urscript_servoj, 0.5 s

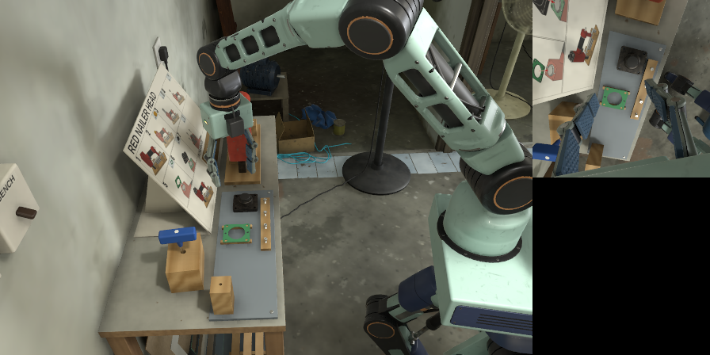R joints -14 36 -38 91 24 61 19, 545 -120 153, 0 -1 -100, -76 -65 0, 79. Torso joints 328. Base. Camera 293 633 783, 17 -75 -64, -98 -19 -4
servoj([-0.2367, 0.6335, -0.6592, 1.5958, 0.4219, 1.0583, 0.3305])
rq_move(110)
set_torso([0.328])
set_base([0.000, 0.000, 0.0000])

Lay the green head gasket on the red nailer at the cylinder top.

servoj([-0.3617, 0.6936, -0.7196, 1.6941, 0.5376, 0.9619, 0.6564])
